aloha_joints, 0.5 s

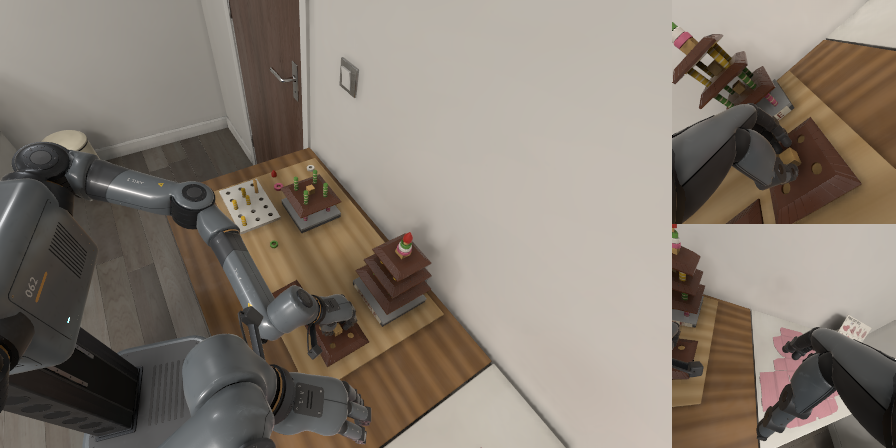R joints 62 96 -42 102 -100 76 -138, 561 -340 1095, 0 -1 -100, 96 -30 0, 96, tips 17 -13 122, 29 106 123, 6 107 125, -18 107 121. L joints 75 5 -77 61 36 -80 93, 654 -129 851, 2 1 -100, -96 -28 -2, 25, tips 17 -26 124, 25 -68 124, 6 -68 124, -13 -40 67. Torso joints 603. Base. Camera 530 -440 1664, 19 61 -77, 97 -24 5
[1.308, 0.081, -1.348, 1.058, 0.636, -1.401, 1.631, 0.26, 0.017, -0.026, 0.124, 0.025, -0.068, 0.124, 0.006, -0.068, 0.124, -0.013, -0.040, 0.067, 1.079, 1.677, -0.734, 1.776, -1.744, 1.335, -2.401, 1.00, 0.017, -0.013, 0.122, 0.029, 0.106, 0.123, 0.006, 0.107, 0.125, -0.018, 0.107, 0.121, 0.603, 0.000, 0.000, 0.000]

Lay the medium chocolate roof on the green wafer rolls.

[1.302, 0.074, -1.354, 1.045, 0.631, -1.391, 1.633, 0.20, 0.017, -0.030, 0.123, 0.025, -0.066, 0.124, 0.006, -0.064, 0.124, -0.013, -0.040, 0.067, 1.079, 1.677, -0.735, 1.776, -1.744, 1.334, -2.402, 1.00, 0.017, -0.013, 0.122, 0.029, 0.106, 0.124, 0.006, 0.107, 0.125, -0.018, 0.107, 0.121, 0.603, 0.000, 0.000, 0.000]
